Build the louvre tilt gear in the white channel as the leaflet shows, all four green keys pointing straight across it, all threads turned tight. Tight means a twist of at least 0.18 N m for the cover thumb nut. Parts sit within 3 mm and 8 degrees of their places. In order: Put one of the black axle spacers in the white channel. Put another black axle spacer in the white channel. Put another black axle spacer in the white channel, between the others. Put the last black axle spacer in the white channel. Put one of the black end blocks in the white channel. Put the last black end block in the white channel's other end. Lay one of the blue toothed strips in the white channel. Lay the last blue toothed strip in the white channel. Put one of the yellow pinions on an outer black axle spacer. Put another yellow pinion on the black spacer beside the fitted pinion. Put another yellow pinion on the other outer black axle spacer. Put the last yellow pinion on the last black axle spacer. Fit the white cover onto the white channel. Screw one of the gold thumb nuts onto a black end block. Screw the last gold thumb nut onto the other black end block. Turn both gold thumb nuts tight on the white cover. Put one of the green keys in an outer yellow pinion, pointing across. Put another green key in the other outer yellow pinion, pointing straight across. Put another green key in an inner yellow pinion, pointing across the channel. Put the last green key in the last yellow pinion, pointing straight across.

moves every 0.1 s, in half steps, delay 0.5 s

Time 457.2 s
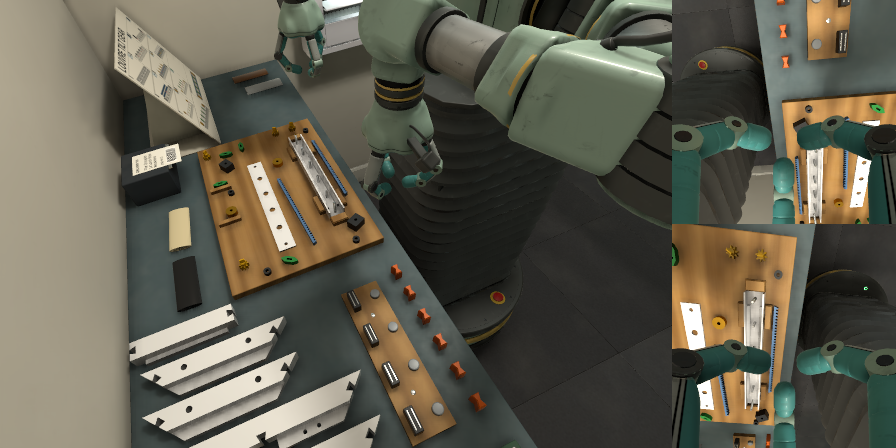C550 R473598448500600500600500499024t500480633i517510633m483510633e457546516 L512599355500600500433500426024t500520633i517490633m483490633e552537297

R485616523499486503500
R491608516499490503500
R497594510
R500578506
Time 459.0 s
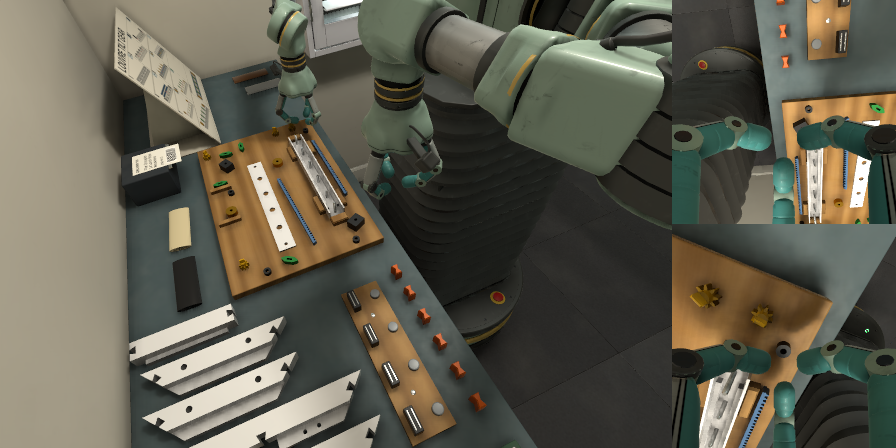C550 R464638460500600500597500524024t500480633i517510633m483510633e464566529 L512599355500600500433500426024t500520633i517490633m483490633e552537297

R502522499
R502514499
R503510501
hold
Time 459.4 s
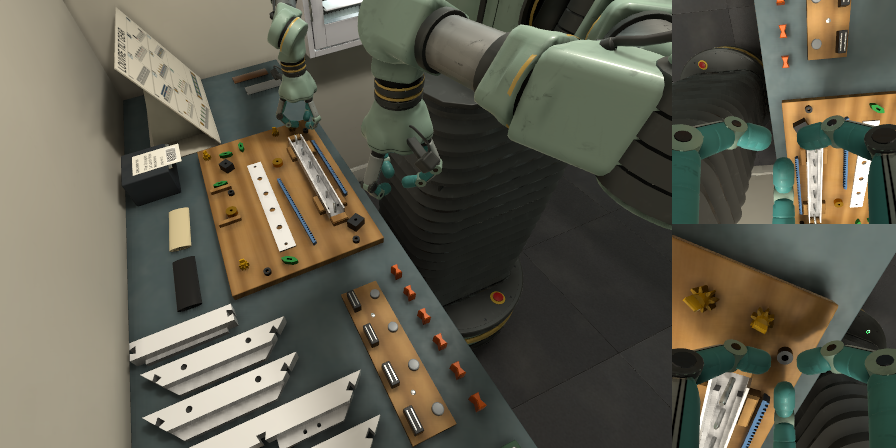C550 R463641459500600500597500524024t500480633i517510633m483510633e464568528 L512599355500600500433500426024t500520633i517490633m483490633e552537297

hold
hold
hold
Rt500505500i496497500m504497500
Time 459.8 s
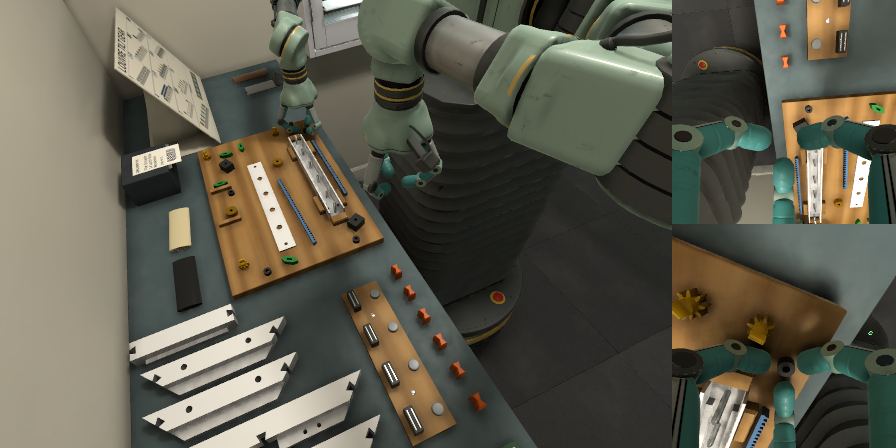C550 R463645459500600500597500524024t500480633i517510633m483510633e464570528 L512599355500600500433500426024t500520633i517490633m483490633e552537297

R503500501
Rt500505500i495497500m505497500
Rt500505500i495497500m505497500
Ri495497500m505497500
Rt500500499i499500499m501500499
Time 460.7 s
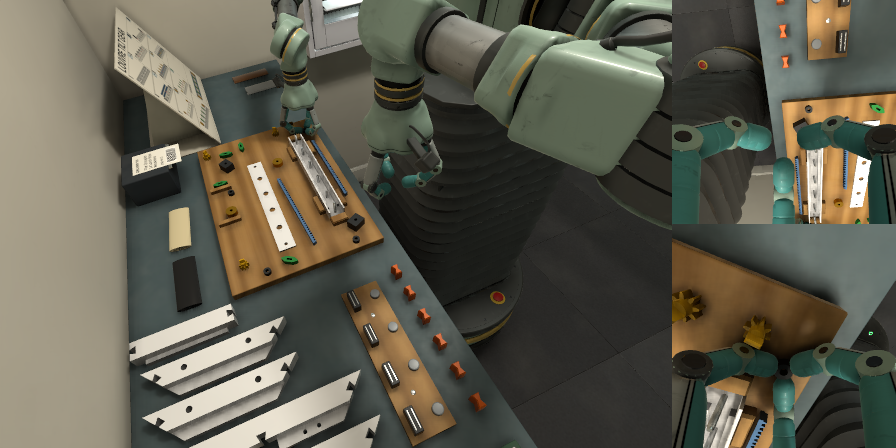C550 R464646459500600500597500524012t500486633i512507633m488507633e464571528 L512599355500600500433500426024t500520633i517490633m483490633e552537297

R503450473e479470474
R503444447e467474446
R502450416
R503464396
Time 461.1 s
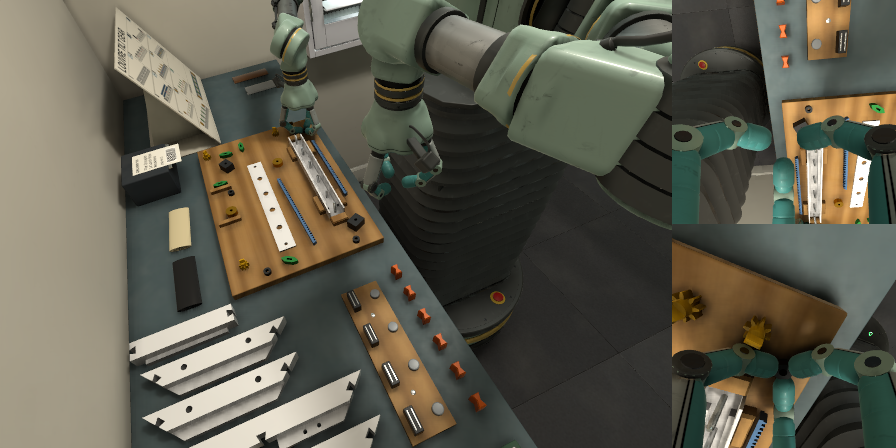C550 R464646459500600500597500524011t500486632i511506632m489506632e464571528 L512599355500600500433500426024t500520633i517490633m483490633e552537297

R503480394
R504494404
R503506428
R503514452
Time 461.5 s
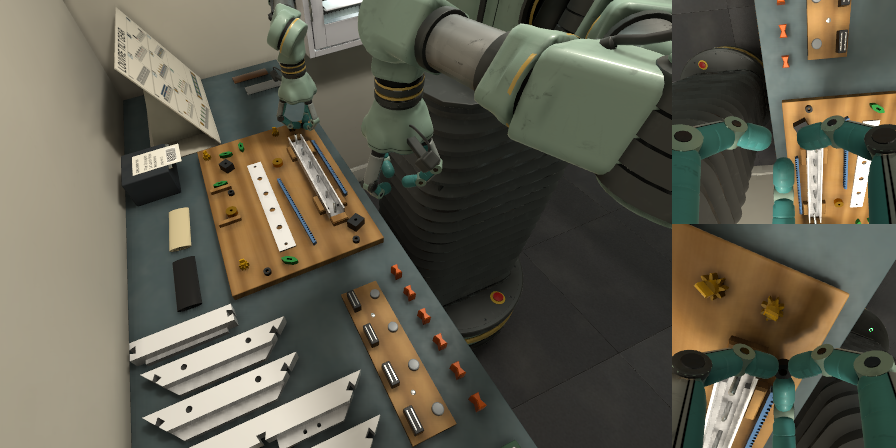C550 R464639455500600499597500524011t500486632i511506632m489506632e462567525 L512599355500600500433500426024t500520633i517490633m483490633e552537297

R503512475
hold
R501502497
hold
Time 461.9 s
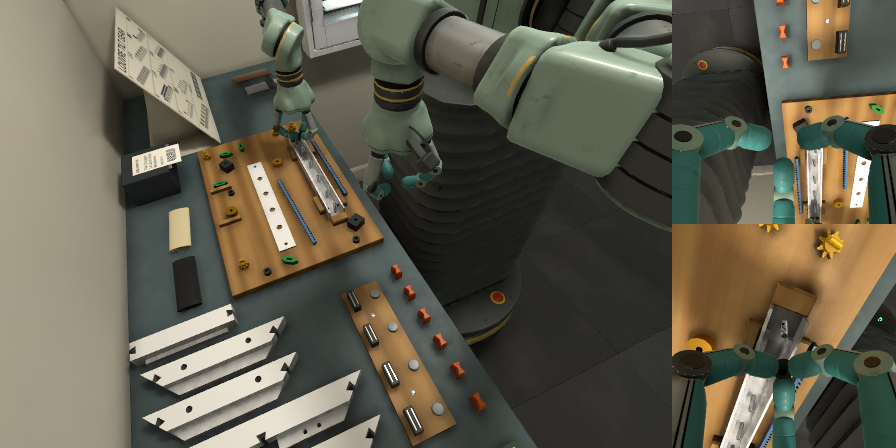C550 R464636439500600500597500524011t500486632i511506632m489506632e455567509 L512599354500600500433500426024t500520633i517490633m483490633e552536297

hold
hold
R502500499
R504502499499500503500
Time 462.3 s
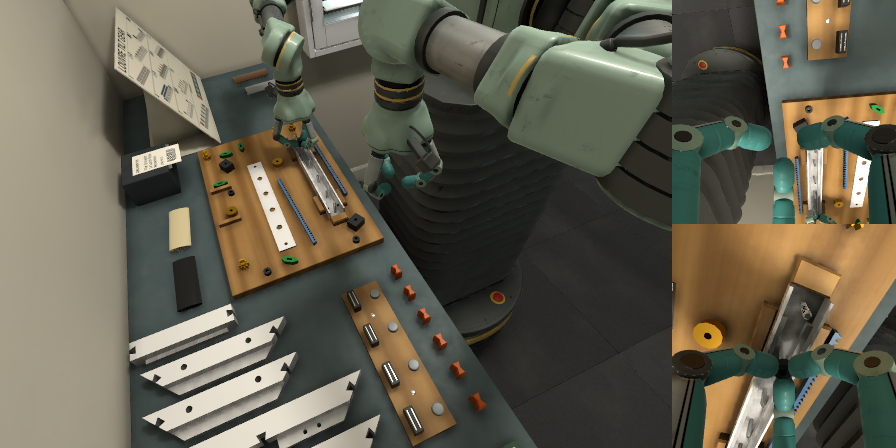C550 R464638434500600500597500524011t500486632i511506632m489506632e454569503 L512599355500600500433500426024t500520633i517490633m483490633e552536297

hold
R504502500
R503504501
R503506501
R503508501
R503508501t500502499i497497498m503497498
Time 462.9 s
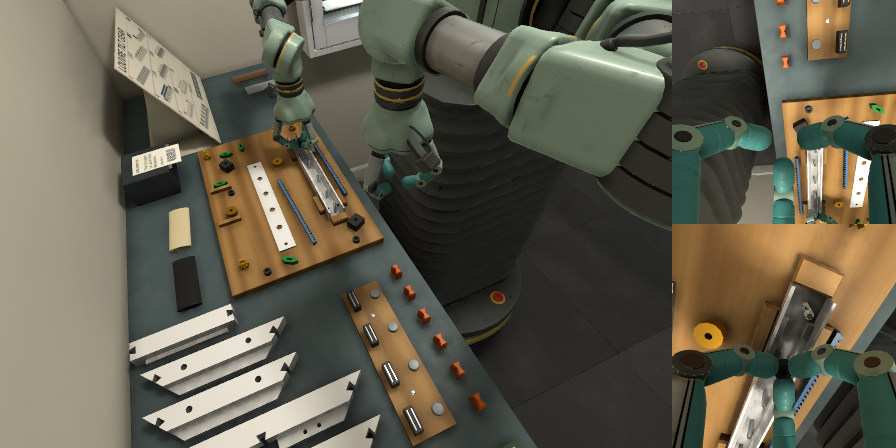C550 R464639434500600500597500524011t500486632i511506632m489506632e454570503 L512599355500600500433500426024t500520633i517490633m483490633e552536297

hold
hold
hold
hold
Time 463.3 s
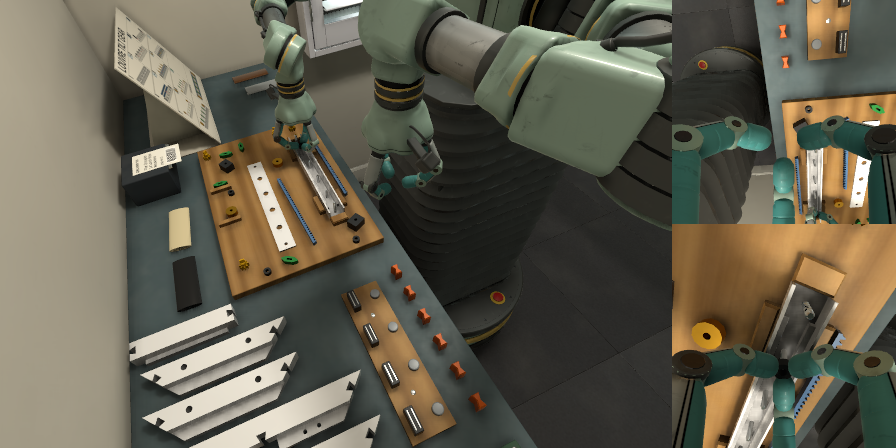C550 R464640434499600499597501524011t500486632i511506632m489506632e454570503 L512599355500600500433500426024t500520633i517490633m483490633e552537297

Rt500501499i498499499m502499499
Rt500500499i499500500m501500500
Rt500499500i501501500m499501500
Rt500497500i503502500m497502500
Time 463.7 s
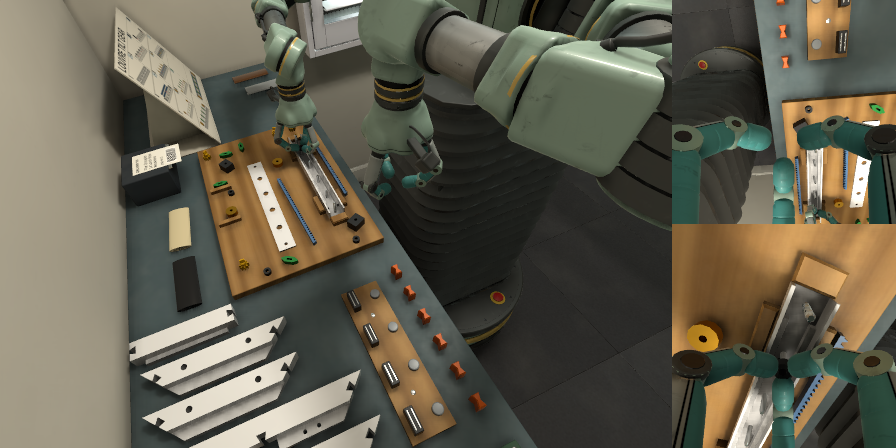C550 R464641434499600499597501524011t500486632i511506632m489506632e454571503 L512599355500600500433500426024t500520633i517490633m483490633e552537297

Rt500496500i504502499m496502499
hold
Ri503502500m497502500
hold
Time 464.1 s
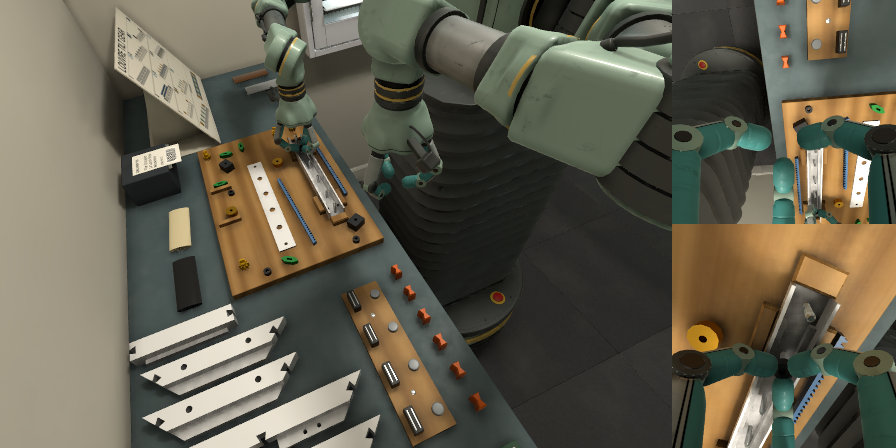C550 R464641434499600499597501524011t500485632i511506633m489506633e454571503 L512599355500600500433500426024t500520633i517490633m483490633e552536297

R501490502 L494496500
R501476502 L480492499500498500500
R501456504 L460490496500496500500
R502438510500502500500 L438492494500496500500
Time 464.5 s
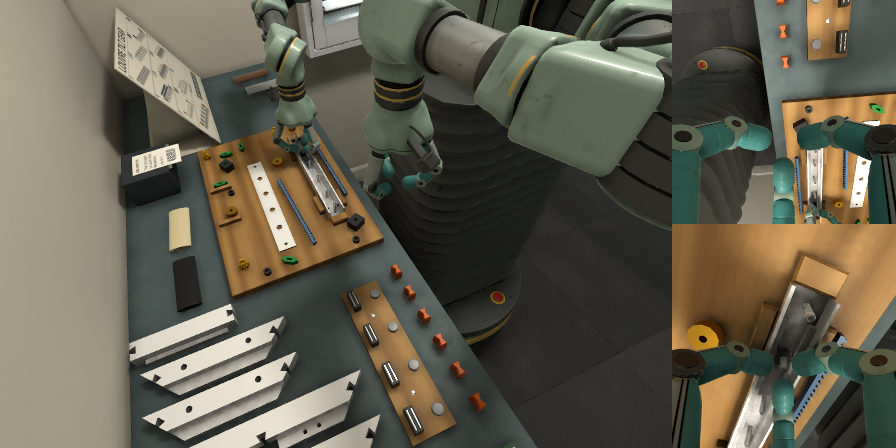C550 R464641434499600499597501524019t500481632i515508632m485508632e454571503 L512599355500600500433500426024t500520633i517490633m483490633e552536297

R502418523500506500500 L411500491500494500500
R501404542500510500500 L388510487500492500500
R502400568499516498500 L368522486500490500500
R501406592499522498500 L357532484499488503500
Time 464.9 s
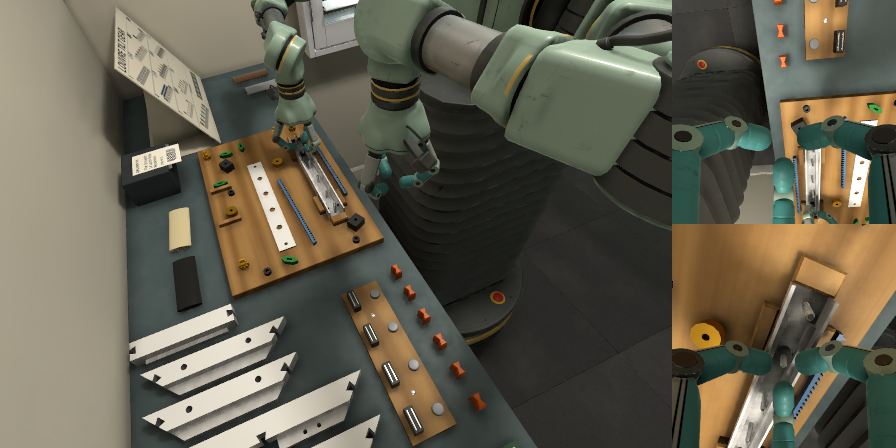C550 R464640434499600499597501524022t500481632i517509632m483509632e454571503 L511599354500600500433500426024t500520633i517490633m483490633e551536297

R502424606501526497500 L352546483499488503500
R501444609502528499500 L354562483499488503500
R502466602502526499500 L363578484499490503500
R502480589502522499500 L376594483499492503500
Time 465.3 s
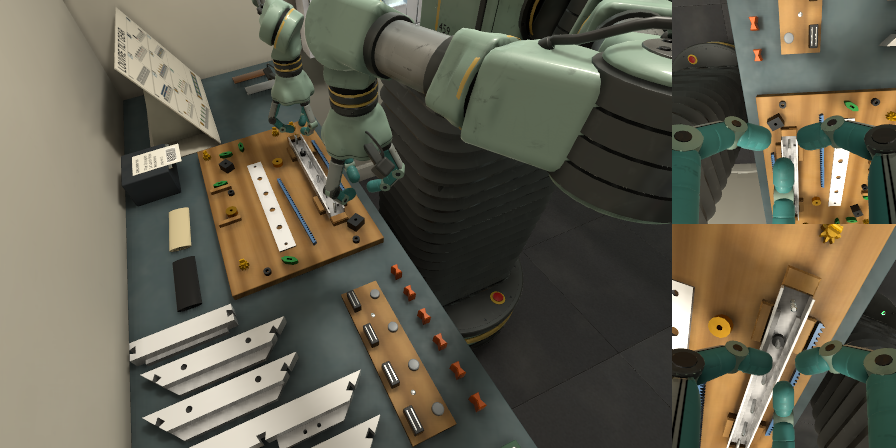C550 R464627438499600499598501521022t500481632i517509632m483509632e454564506 L496599352501600500436501423024t500520633i517490633m483490633e545536300

R504494571502518499500 L396604486499492503500
R503502552502514499500 L420610488
R504506533 L445604491499496503500
L466594494
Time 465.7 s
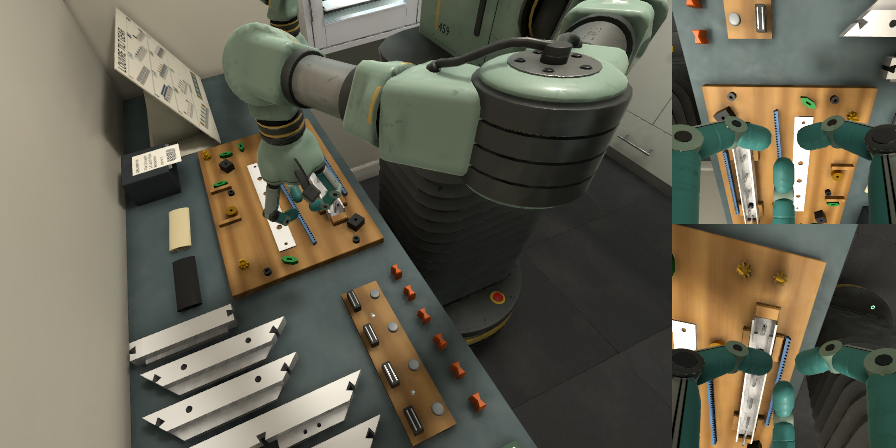C550 R464615454499600499600501507022t500481632i517509632m483509632e459556522 L472607350501600500441501419024t500520633i517490633m483490633e531540307

R502502506500502500500 L481578496499498503500
R503498501 L493562498
L497542499
L502522499
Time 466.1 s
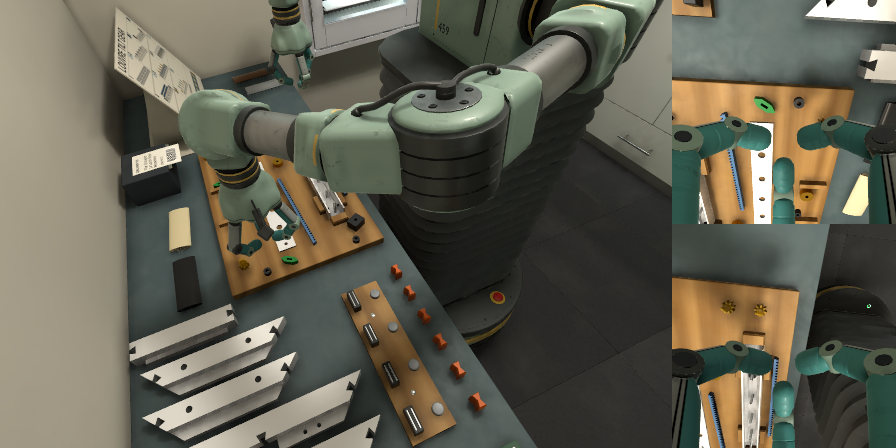C550 R464614464500600500600500498022t500481632i517509632m483509632e467555534 L457621348501600500444501417024t500520633i517490633m483490633e519550316

hold
hold
hold
hold
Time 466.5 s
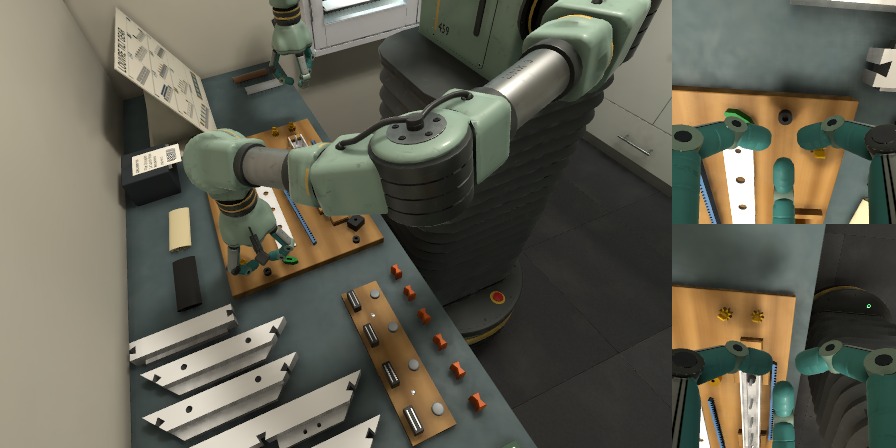C550 R464615466500600500600500496022t500481632i517509632m483509632e468555537 L452635347500600500445500417024t500520633i517490633m483490633e515559320

hold
hold
R503498497
L503498497
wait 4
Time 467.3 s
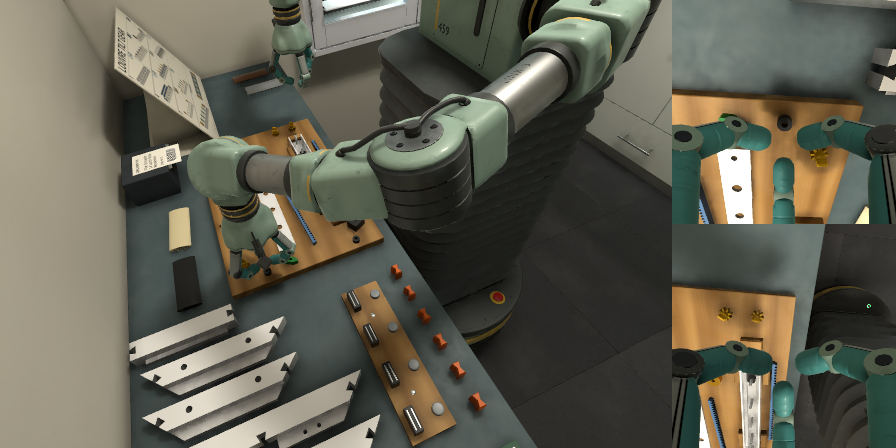C550 R464615466500600500600500496022t500481632i517509632m483509632e468555537 L452638347500600500445500416024t500520633i517490633m483490633e515561320

L504508499
L506520498
L505530496
L504532499
L502528499
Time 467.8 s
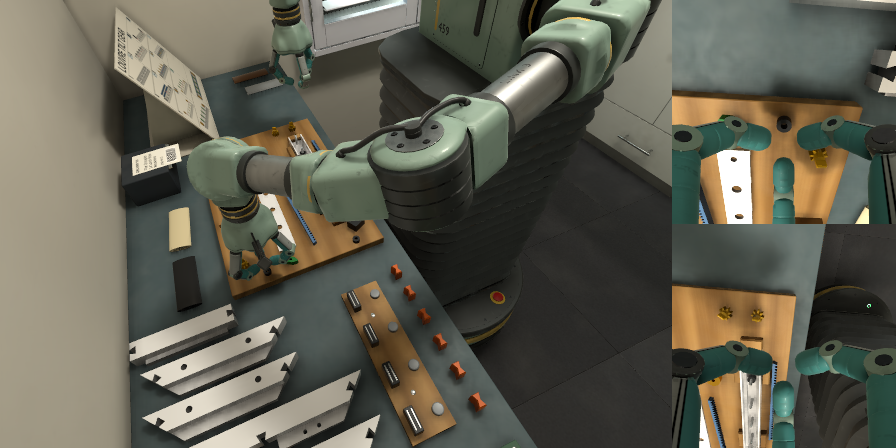C550 R464615466500600500600500496022t500481632i517509632m483509632e468556536 L452638347500600500445500416024t500520633i517490633m483490633e515561320

L502522499
L502514499
L502510499
hold
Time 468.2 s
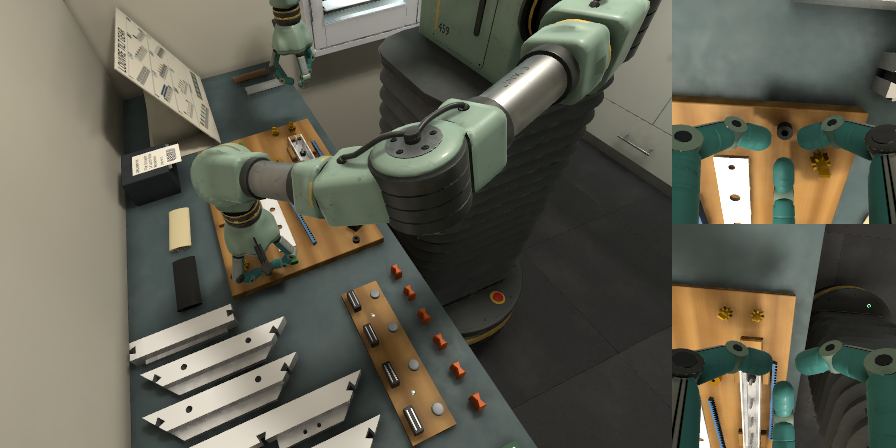C550 R464615466500600500600500496022t500481632i517509632m483509632e468556536 L452641347500600500445500416024t500520633i517490633m483490633e516563320

hold
hold
hold
L504500499t500495500i496503500m504503500
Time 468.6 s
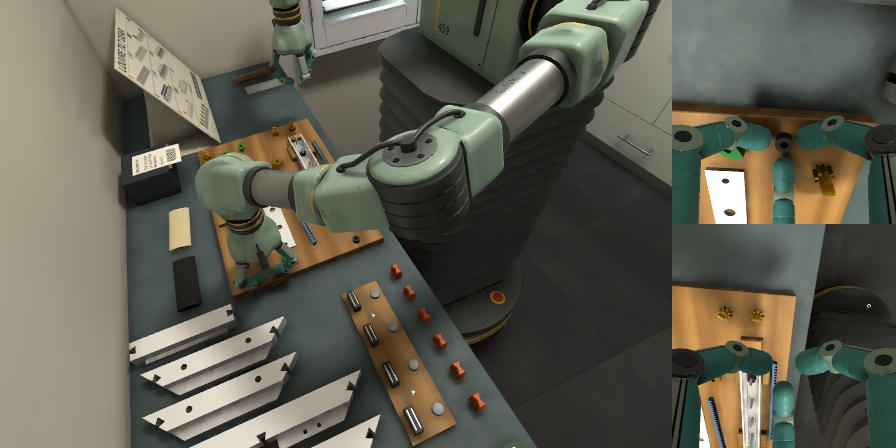C550 R464615466500600500600500496022t500481632i517509632m483509632e468556536 L452645346500600500445500416024t500520633i517490633m483490633e515566321

L504502499
Lt500495500i495503500m505503500
Lt500496500i495503500m505503500
Lt500496500i495503500m505503500
Lt500500499i499500499m501500499
Lt500499498i497502497m503502497
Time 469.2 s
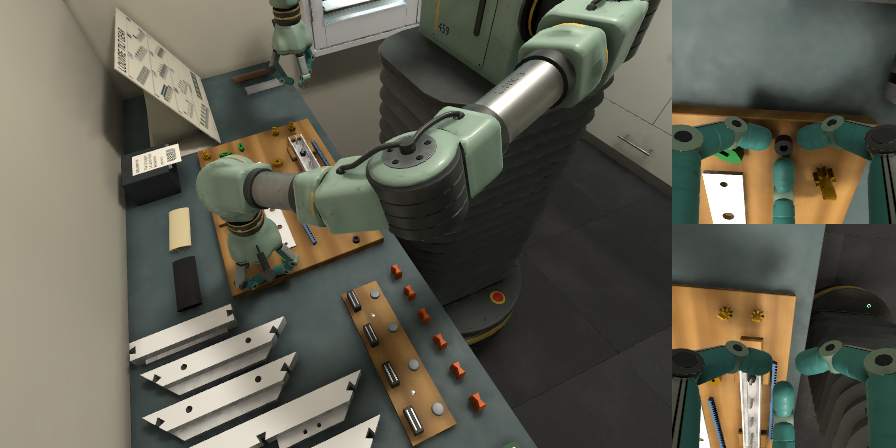C550 R464615466500600500600500496022t500481632i517509632m483509632e468556536 L452646346500600500445500416023t500519633i517490633m483490633e515566321

L504498500t500498497i496502496m504502496
L505486502
L507472508500502500500t500498499i497501498m503502498
L518462525500508500500
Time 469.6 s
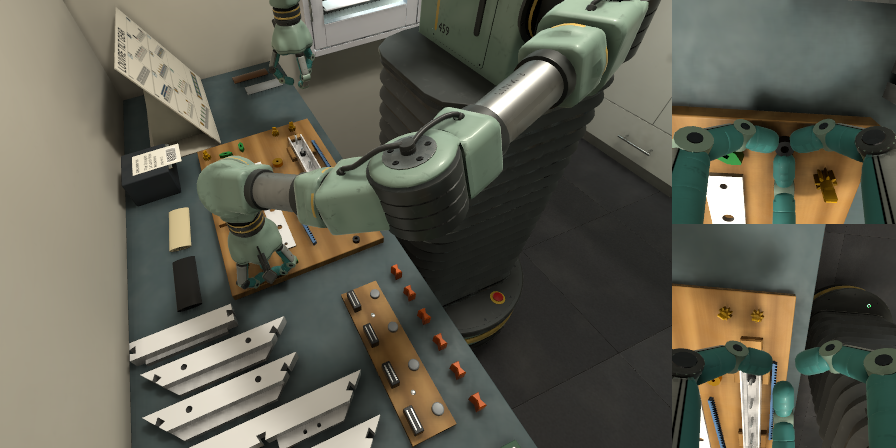C550 R464615466500600500600500496022t500481632i517509632m483509632e468556536 L452646346500600500445500416012t500514633i512493634m488493634e515567321

L530460546500514500500
L544462571500522500500
L556468590502528499500
L567474607502534499500
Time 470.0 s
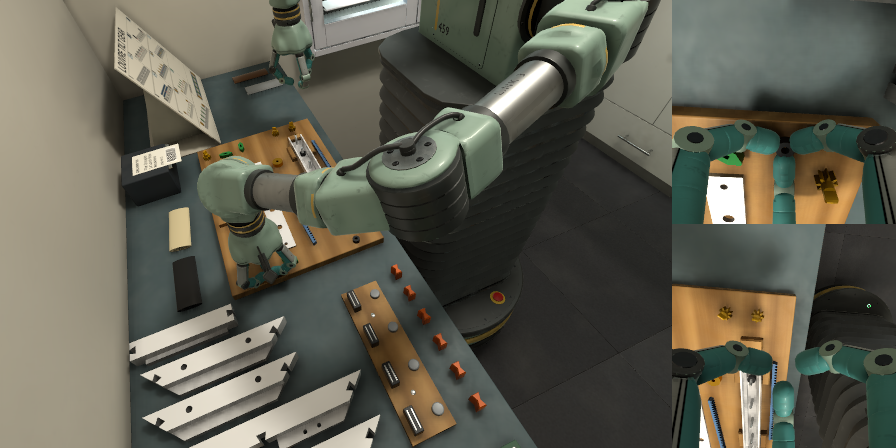C550 R464615466500600500600500496022t500481632i517509632m483509632e468556536 L452646346500600500445500416011t500514632i511494632m489494632e515566321

L573478620500538500500
L577484623500540500500
L576488621500538500500
L570494610502534499500
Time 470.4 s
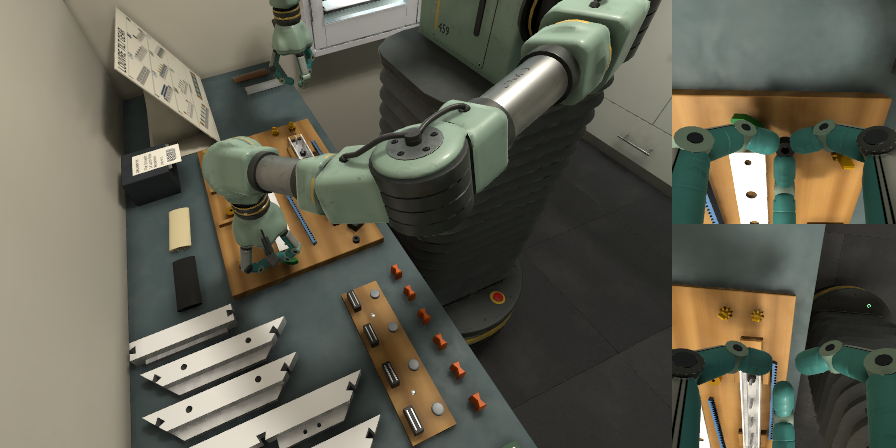C550 R464615466500600500600500496022t500481632i517509632m483509632e468556536 L456641352500600499440499420011t500514632i511494632m489494632e516563320

L561496599502530499500
L553500583502526499500
L543502567500522500500
L534506549500516500500
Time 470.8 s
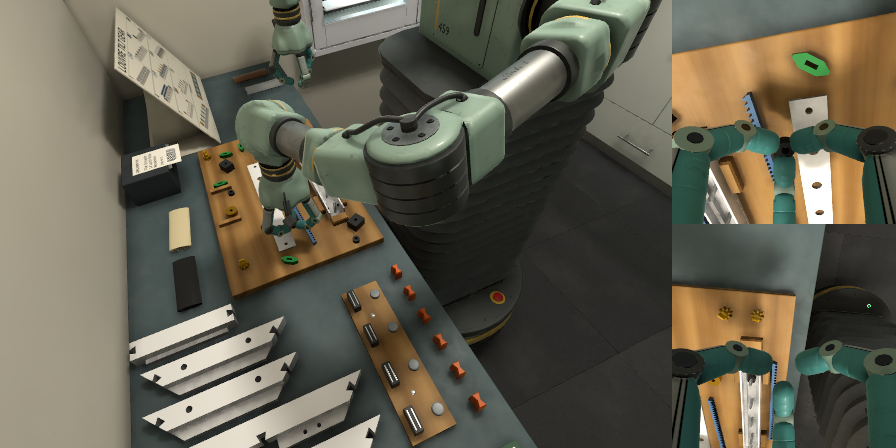C550 R464615466500600500600500496022t500481632i517509632m483509632e468556536 L465637368500600500427500431011t500514632i511494632m489494632e514560322

L524508536500512500500
L517506521
L508504510502504499500
hold
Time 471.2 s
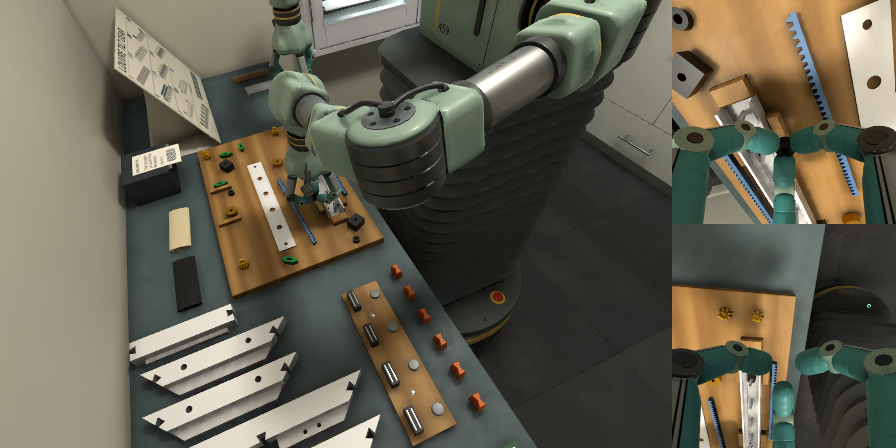C550 R464615466500600500600500496022t500481632i517509632m483509632e468556536 L476637387500600500415500448011t500514632i511494632m489494632e509560327

L502498499
L502496499500500500500i498502498
hold
L502498499
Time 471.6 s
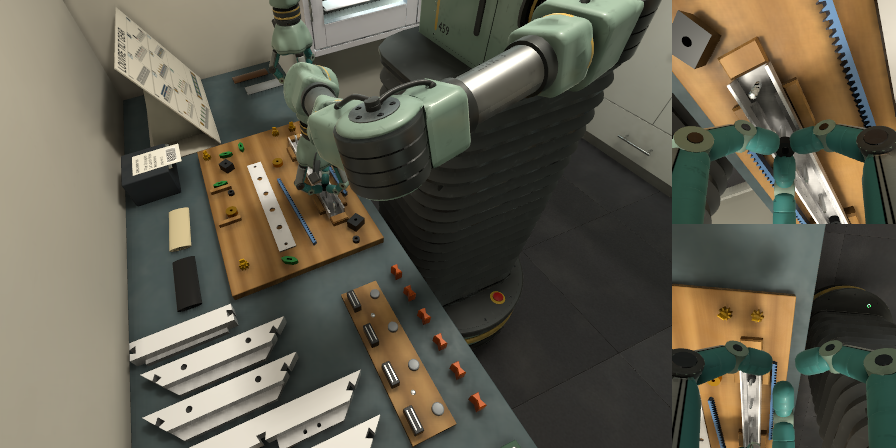C550 R464615466500600500600500496022t500481632i517509632m483509632e468556536 L480638394500600500411500455011t500514632i511494632m489494632e507562331

L504502499498500505500
L504506499497500510500
L506508498499500509500
L504510499500500506500
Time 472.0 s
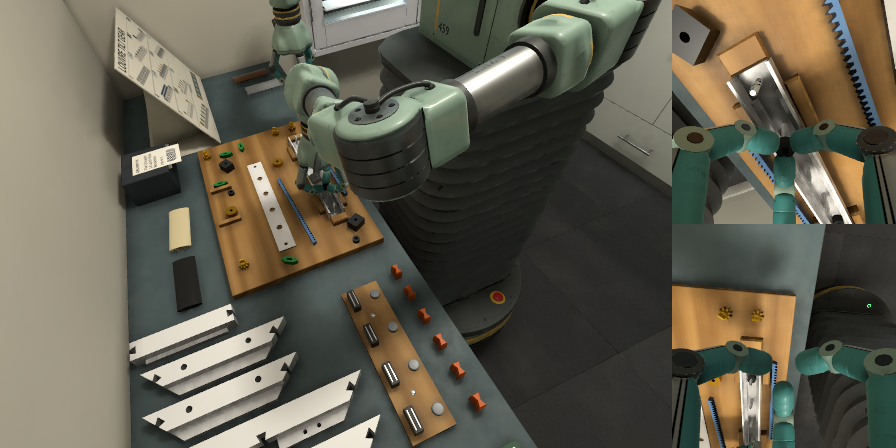C550 R464615466500600500600500496022t500481632i517509632m483509632e468556536 L480638395500600500411500455011t500514632i511494632m489494632e507562332

L504508499
L502506499e499502503
L502504499e499500503
Le497494503
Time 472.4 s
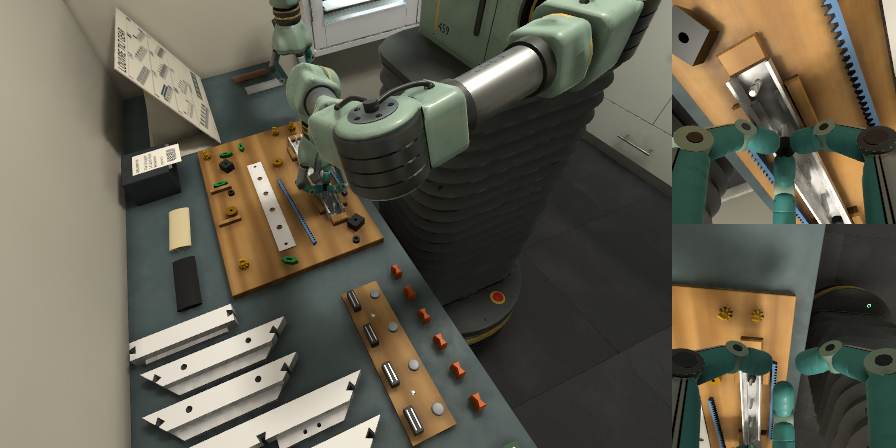C550 R464615466500600500600500496022t500481632i517509632m483509632e468556536 L480639395498600499411498455011t500514632i512494632m489494632e507562332

hold
hold
hold
hold
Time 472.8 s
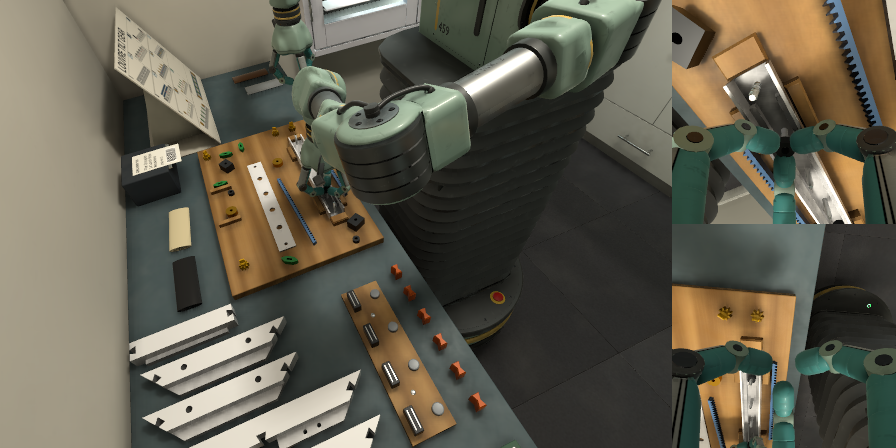C550 R464615466500600500600500496022t500481632i517509632m483509632e468556536 L481641394496600499411496455011t500514632i512494632m489494632e507563331

Li498501500m502501499
Lt500499500i499500500m501501500
Lt500501500i501500500m499500500
Lt500502500i502499499m498499500
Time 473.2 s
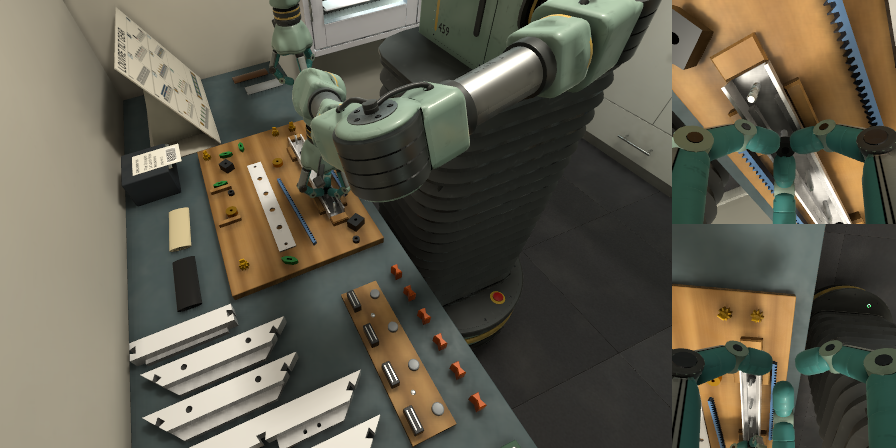C550 R464615466500600500600500496022t500481632i517509632m483509632e468556536 L481641394496600499411496455011t500514632i512494632m489494632e507562332

Lt500504499i503498499m497498499
Lt500504500i504498500m496498500
Li503498500m496498500
Lm497498500
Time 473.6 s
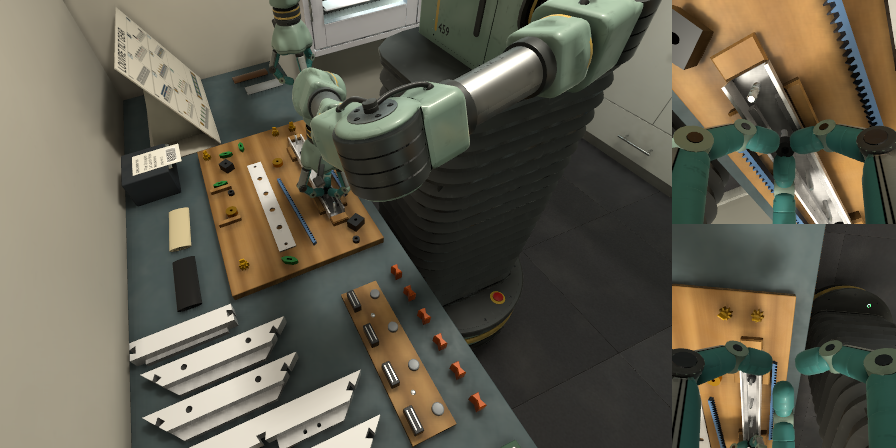C550 R464615466500600500600500496022t500481632i517509632m483509632e468556536 L481641394496600499411496455011t500514632i512494632m489494632e507562332

L504496499
L504484494500504500500i501498501
L510472486500514500500
L517468466500534500500
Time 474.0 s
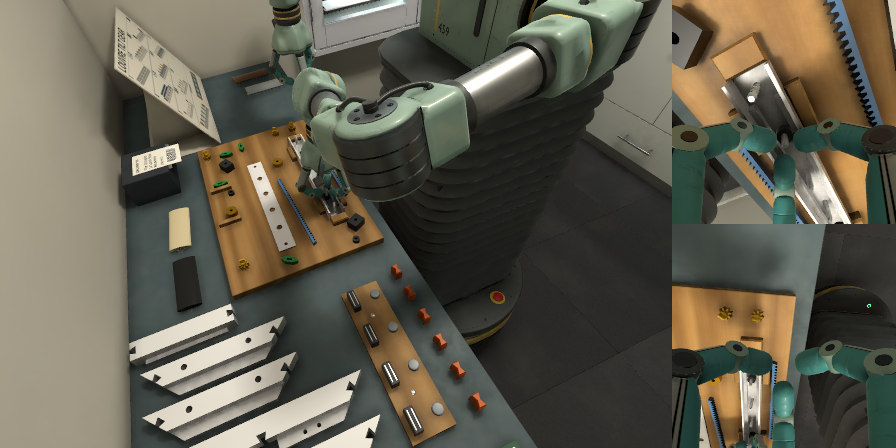C550 R464615466500600500600500496022t500481632i517509632m483509632e468556536 L480641394496600499411496455017t500517632i514493632m486493632e507562332

L528474444499558498500
L540482420499582496500
L549488404499600496500
L551492399499606496500
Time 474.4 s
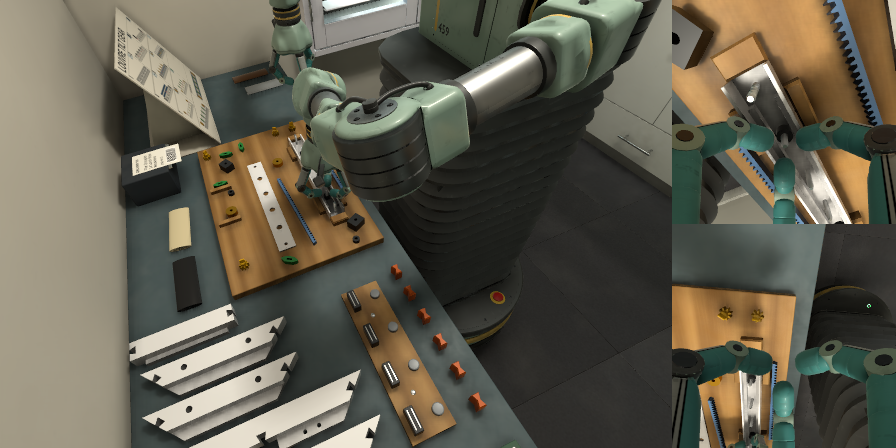C550 R464615466500600500600500496022t500481632i517509632m483509632e468556536 L481641394496600499410496456023t500519632i516491632m483490632e507562331

L550496402499604496500
L546500414499592496500
L539504427499578496500
L529508446497560497500
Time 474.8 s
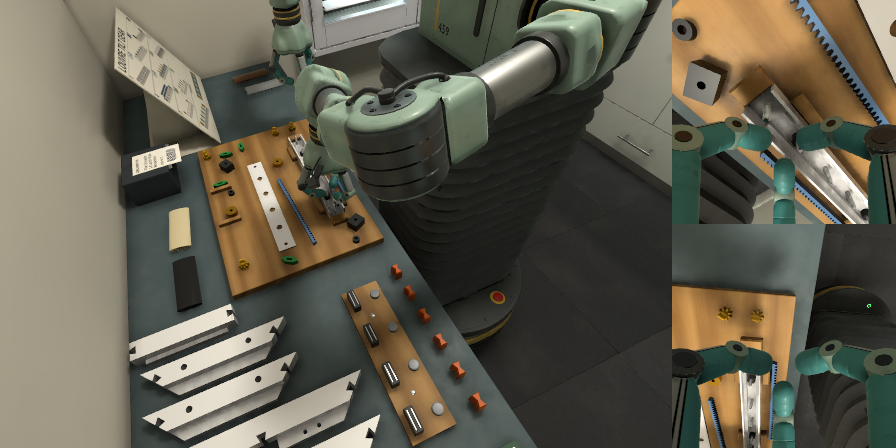C550 R464615466500600500600500496022t500481632i517509632m483509632e468556536 L484637387496600500402496480023t500520632i517490632m483490632e511556325

L522512462497542499500
L515508477497526499500
L508504488
hold
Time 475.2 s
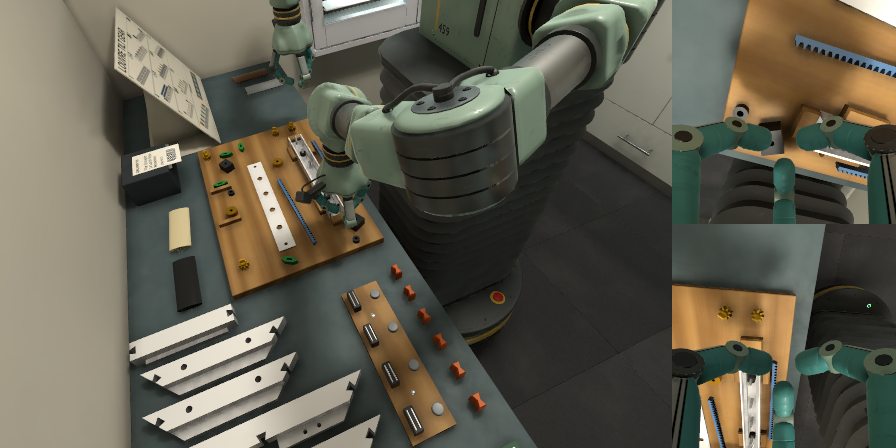C550 R464615466500600500600500496022t500481632i517509632m483509632e468556536 L492636372498600501407498536023t500520632i517490632m483490632e522549314

hold
hold
L501510497
L503522497
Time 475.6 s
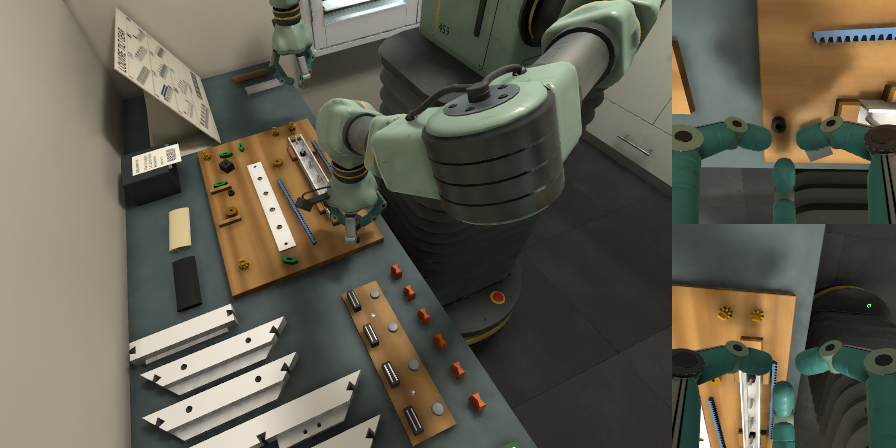C550 R464615466500600500600500496022t500481632i517509632m483509632e468556536 L496638364500600500420500560023t500520632i517490632m483490632e527547310

L503532497
L504534499
L502528499
L503522501
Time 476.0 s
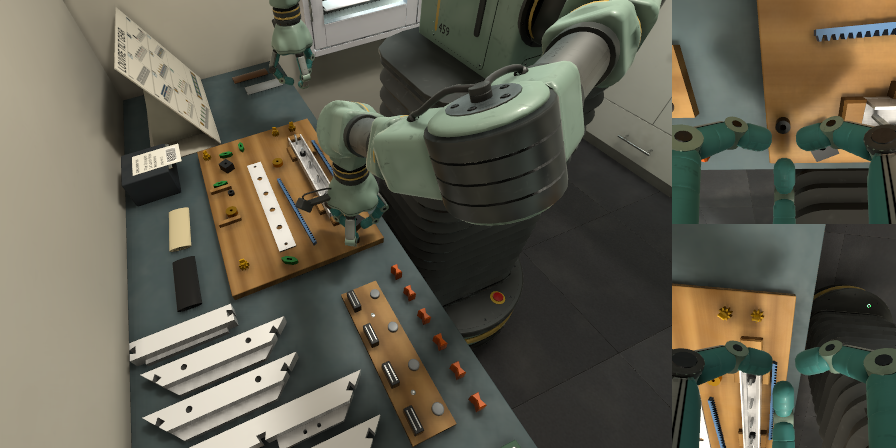C550 R464615466500600500600500496022t500481632i517509632m483509632e468556536 L496638364500600500421500562023t500520632i517490632m483490632e527547310

L502516499
L502510499
hold
hold
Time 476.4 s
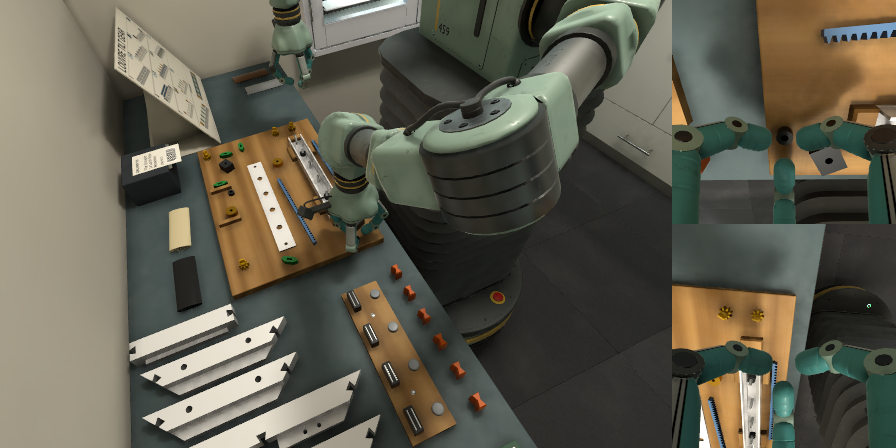C550 R464615466500600500600500496022t500481632i517509632m483509632e468556536 L496642363500600500421500562023t500520632i517490632m483490632e526550310

hold
hold
L503500501t500495500i496503500m504502500
L503502503
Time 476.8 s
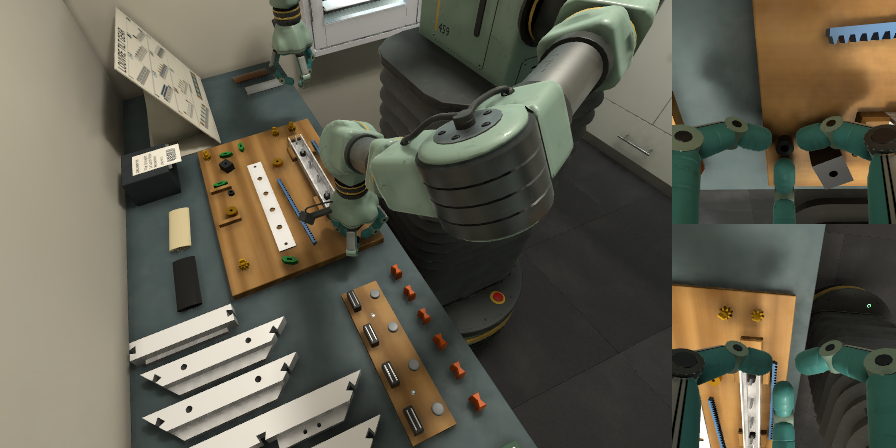C550 R464615466500600500600500496022t500481632i517509632m483509632e468556536 L496646363500600500421500562023t500520632i517490632m483490632e526553310

Lt500495500i496503500
Lt500496500i496502500m504502500
Lt500496500i496502500m504502500
Lt500499500i496502500m502501500
Lt500500499i498501498m502501498
L502496499t500499498i497502497m503502497
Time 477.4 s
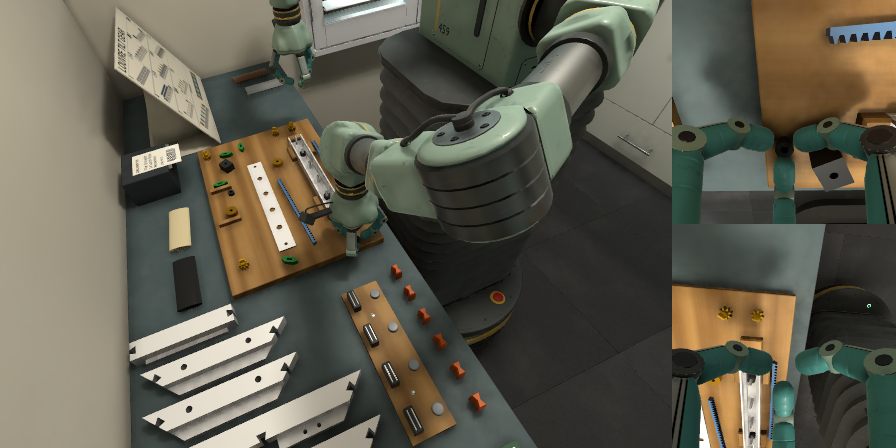C550 R464615466500600500600500496022t500481632i517509632m483509632e468556536 L496646364500600500421500562017t500516632i514492633m485492632e526553310

L501484502
L498468507
L489456528
L479452551
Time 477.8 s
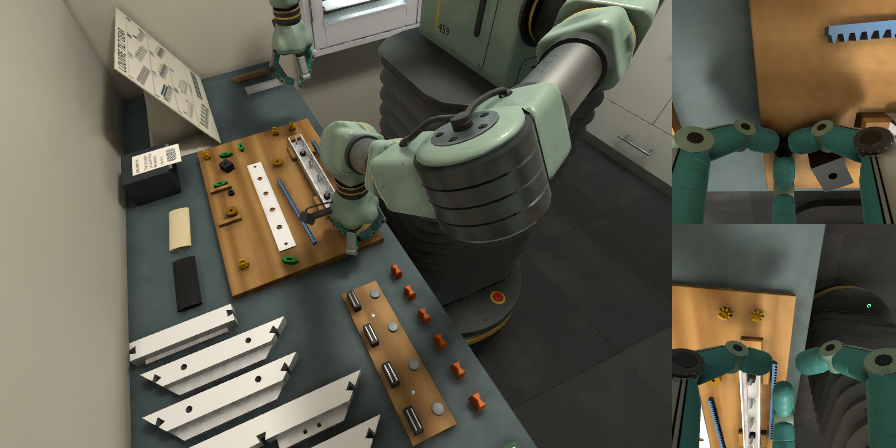C550 R464615466500600500600500496022t500481632i517509632m483509632e468556536 L496646364500600499421500562011t500513633i512494633m487493633e526553310

L463452583
L451458607e420480582
L443468626
L440476634
